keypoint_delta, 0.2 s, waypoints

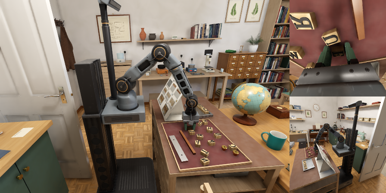R 274 539 767, 1 100 0, -100 1 8, 40. Base. Camera 574, -1 38 93, 100 3 0

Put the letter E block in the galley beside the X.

R500500500487500501513500499 B500500500
